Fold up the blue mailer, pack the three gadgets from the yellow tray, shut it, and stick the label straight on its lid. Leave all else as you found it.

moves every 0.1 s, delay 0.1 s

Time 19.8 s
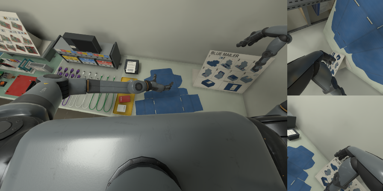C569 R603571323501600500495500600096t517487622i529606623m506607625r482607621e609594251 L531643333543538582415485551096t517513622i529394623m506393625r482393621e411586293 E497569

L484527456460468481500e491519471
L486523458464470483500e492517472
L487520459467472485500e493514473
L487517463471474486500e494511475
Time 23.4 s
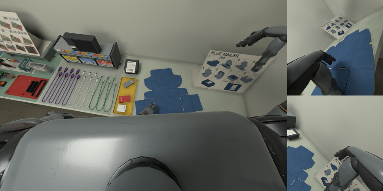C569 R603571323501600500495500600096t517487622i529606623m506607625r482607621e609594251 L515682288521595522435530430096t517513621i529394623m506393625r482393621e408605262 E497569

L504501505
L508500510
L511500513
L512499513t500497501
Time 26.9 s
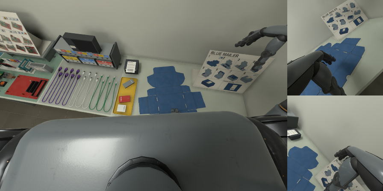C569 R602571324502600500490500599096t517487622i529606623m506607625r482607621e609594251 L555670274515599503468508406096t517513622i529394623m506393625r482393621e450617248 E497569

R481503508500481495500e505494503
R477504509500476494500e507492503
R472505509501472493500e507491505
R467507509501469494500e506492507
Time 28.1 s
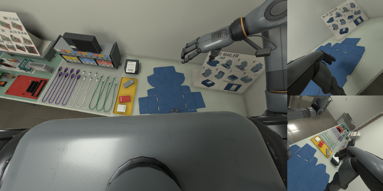C569 R558586330506598521400506498096t517487622i529606623m506607625r482607621e617581260 L555670274516599503468508406096t517513622i529394623m506393625r482393621e450617248 E497569

R465527485501463512500e507483505
R469528484501468515500e507482504
R473528484500473517500e508480503
R479528487500478519500e507480503
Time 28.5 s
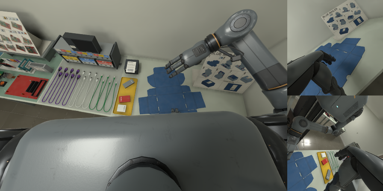C569 R542597323477596518415490448096t517487622i529606623m506607625r482607621e621573262 L555670274516599503468508406096t517513622i529394623m506393625r482393621e450617248 E497569

R487527492501485521500e507478501
R495524501502495522500e507477498
R500520512502504521500e507477498
R500517519501513519500e505479500
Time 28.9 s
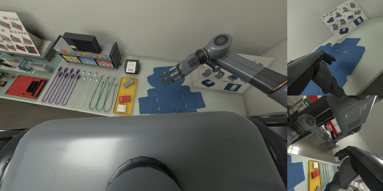C569 R536608321447584513432467435096t517487622i529606623m506607625r482607621e624564263 L555670274516599503468508406096t517513622i529394623m506393625r482393621e450617248 E497569

R497516522497520515500e503483502
R496518522492523509500e502486503
R500523519489525505500e501488504
R507530515488525501500e501488503
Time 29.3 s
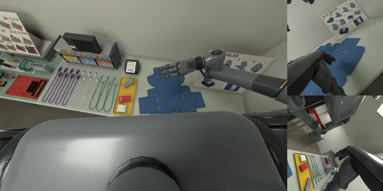C569 R535616330438574524424449459096t517487622i529606623m506607625r482607621e625556264 L555670274515599503468508406096t517513622i529394623m506393625r482393621e450617248 E497569

R514535511487524497500e501487503
R521539507486523494500e501489501
R526541502485522492500e501490500
R529541496486520491500e501491499
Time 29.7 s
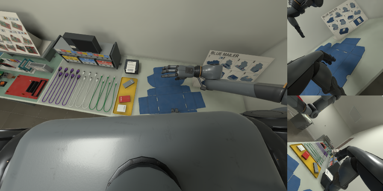C569 R543632334451583528414450499096t517487622i529606623m506607625r482607621e626552266 L555670274516599503468508406096t517513622i529394623m506393625r482393621e450617248 E497569

R530539491486518490500e501490499
R531537487487515490500e501491499
R529532485488513491500e500493500 Le501500501
R527528484489511491500e500493500
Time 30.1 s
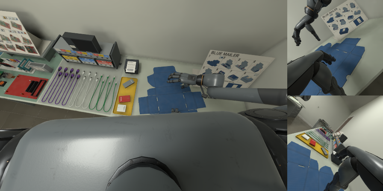C569 R557648330470593520411465530096t517487622i529606623m506607625r482607621e626547266 L555669274516599503468508406096t517513622i529394623m506393625r482393621e450617248 E497569

R523523485491509492500e500494500 Le501497500
R519519486492507494500e501497500
R514512488494505495500e501498498
R509506493496503496500e501498499
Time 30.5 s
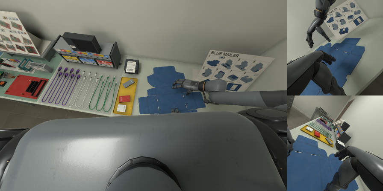C569 R567658323482598510413479545096t517487622i529606623m506607625r482607621e626545265 L555669274516599503468508406096t517513622i529394623m506393625r482393621e450617248 E497569

R504503496e500498500
hold
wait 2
Lm500501500
Lm500515500r501508501
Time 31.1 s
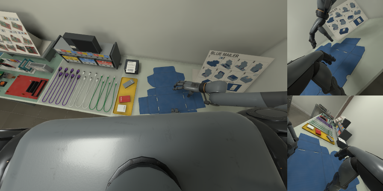C569 R569660322485598508413483547096t517487622i529606623m506607625r482607621e626545265 L555670274516599503468508406096t517513622i529394623m506393625r482393621e450617248 E497569

Lm500547486r503537497
Li500501500m500556466r505563472
Lm500544454r504556453
Lm500520463r502530451
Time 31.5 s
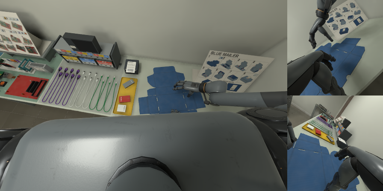C569 R569660322485598508413483547096t517487622i529606623m506607625r482607621e626545265 L555670274516599503468508406081t517513622i529394624m506436612r485430617e450617248 E497569

hold
Lr500500489
Lr500500496
Rm500499500
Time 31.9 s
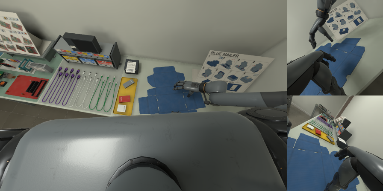C569 R569660322485598508413483547096t517487622i529606623m506607625r482607621e626545265 L555670274516599503468508406071t517513622i529395624m506456576r487460569e450617248 E497569

Rm500485500r501492501
Rm500453486r503463497
Ri500499500m500444466r505437472
Rm500456454r504445451
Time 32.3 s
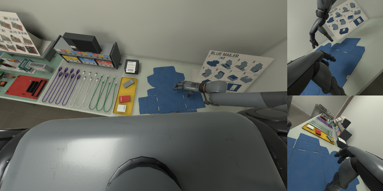C569 R569660322485598508413483547087t517487622i529606623m506576619r484584621e626545265 L555670274516599503468508406071t517513622i529395624m506456575r487460567e450617248 E497569

Rm500480463r502470454
Rr500493473
hold
Rr500500494
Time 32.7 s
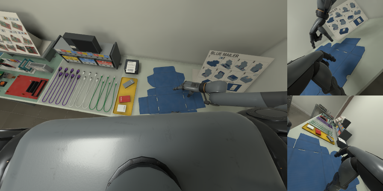C569 R569660322485598508413483547071t517487622i529605624m506544576r487540572e626545265 L555670274516599503468508406071t517513622i529395624m506456575r487460567e450617248 E497569

hold
hold
hold
hold
R499511500t500505502i499490502 L499508500t500495502i499510502
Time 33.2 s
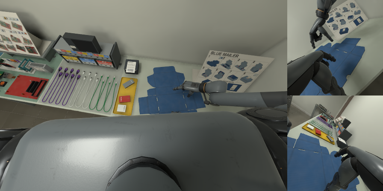C569 R569660322485598508413483547071t517487622i529605624m506544575r487540567e626545265 L555670274516599503468508406071t517513622i529395624m506456575r487460567e450617248 E497569

R499522499t500511502i499484500 L499515501499500500500t500489501i499516500
R499527499i499485498 L499518501t500489501i499515498
R499526500t500510500i499488492 L499518501t500490500i499512492
R499526499t500509496i499489486 L499517501500499500500t500491496i499511486
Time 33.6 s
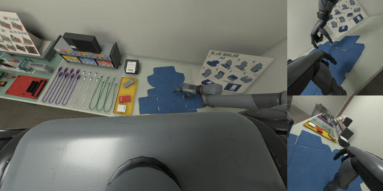C569 R569669321485598508413483547053t517497624i527589623m506544575r487540567e625551266 L555676274515599502468507406052t517502623i527411623m506456575r487460567e450617248 E497569

R499525499t500510491i499490487 L499516501t500488489i499510487
R499523499t500513485i500496493 L499514501t500487485i500504493
R499522499t500511491i500499500 L499513502t500490492i500501500
R499519500t500510500i499492497m500500497r500500498 L500513502499500500500t500492501i499508497m500500497r500500498
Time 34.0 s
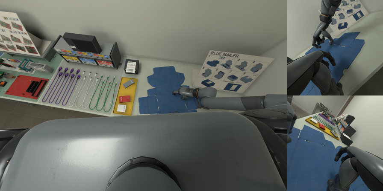C569 R568680321485598508413483547033t517512613i527578610m506544575r487540567e623561268 L555683275515599502469507405032t517487612i527422610m506456575r487460567e451617248 E497569

R500515500t500501497i500499499m500500499r500501500 L500512503t500499497i500501499m500500499r500500499
R500513500t500502498i500498499r500500499 L499512503t500497498i500503499m500500499
R500512500t500498494i500504500m500500501r500500501 L499511502t500502495i501496500m500500501r500500501e502500505
R500507500t500499497m500500501 L500506501m500500501
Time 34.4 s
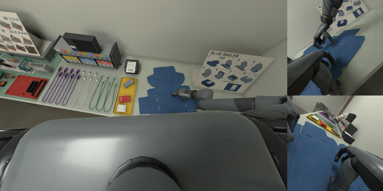C569 R568686321485598508413483547027t517517610i527575609m506544574r487540566e621567269 L555688276515599502469506405026t517483610i527425609m506456574r487460566e453617248 E497569

R500502500i500502500
Li500499500
hold
R500500500
R500503500
R500506500
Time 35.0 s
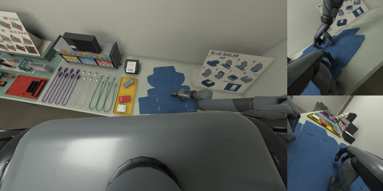C569 R568688321485598508413483547029t517515608i527577609m506544575r487540567e621568270 L555689276515599502469506405029t517485608i527423609m506456575r487460567e453617249 E497569

R500507500
R500506500
R500508500
R500509499
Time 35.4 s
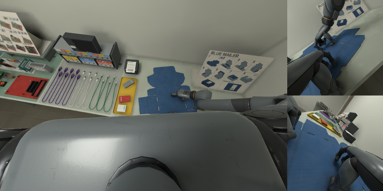C569 R568689321485599508413483547029t518516607i527577609m506544575r487540567e620570270 L555689276515599502469506405029t517485608i527423609m506456575r487460567e453617249 E497569

R500511497
R500511495t500498501
R500511493
R500512491
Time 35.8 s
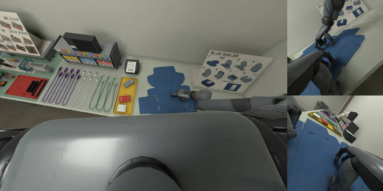C569 R569690321486599508413484547027t516517607i527577609m506544575r487540567e620570271 L555689277515599502469507405029t517485608i527423609m506456575r487460567e454617250 E497569

Rt502496502
R501512493t503495502
Rt504494502
Rt505494503
Rt506493503
Rt506493502
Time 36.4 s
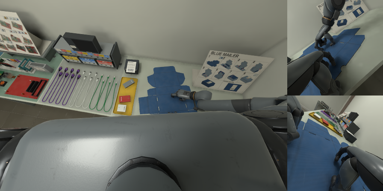C569 R569690320486599508413484546026t514518607i527577609m506544575r487540567e621570270 L555689277515599502469506405029t517485608i527423609m506456575r487460567e454617249 E497569

Rt507492502
R501513493 L501501501
Rt507492502 L501502501
R501514492t507492502
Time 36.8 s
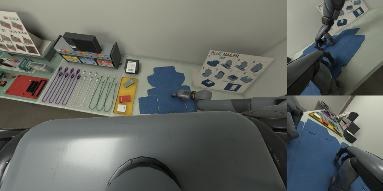C569 R569689321487599509413484546027t516517608i527577609m506544575r487540567e621570270 L555689276515599502469506405029t517485608i527423609m506456575r487460567e454617249 E497569

Rt507491502 L501501500
hold
Rt507491501
hold
Rt508491501
hold
L502501501
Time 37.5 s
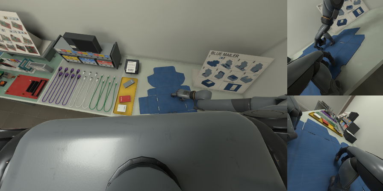C569 R569689321487599508413484546028t517516608i527577609m506544575r487540567e621570270 L555689276515599502469506405029t517485608i527423609m506456575r487460567e454617249 E497569

hold
Rt508491500 L502500501
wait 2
L501501501
L501502501
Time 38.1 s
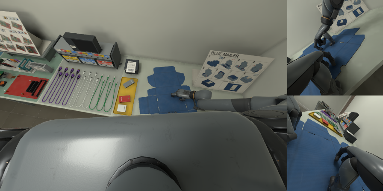C569 R569689321487599508412484546029t517516608i527577609m506544575r487540567e621569270 L555690276515599502469506405029t517485608i527423609m506456575r487460567e455617249 E497569

hold
L501501500
Rt508491499
hold
Rt508490499
L501502500
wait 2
L501502501
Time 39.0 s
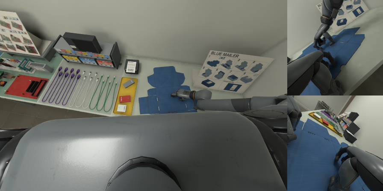C569 R569689321487599508412484546029t517515608i527577609m506544575r487540567e621570270 L555690276515599501469506405029t517485608i527423609m506456575r487460567e455617249 E497569

L501502502
L501502504
Rt508491498 L501502505
L500502506
L500502506
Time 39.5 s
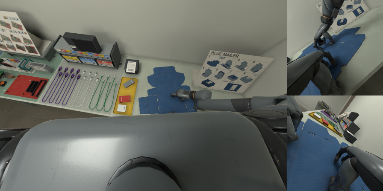C569 R569689321487599509412484546029t517515608i527577609m506544575r487540567e621570270 L555690277516599501469506405029t518485608i527423609m506456575r487460567e455617250 E497569

L500502505t499500500
L500502505
L500502506
L500502506
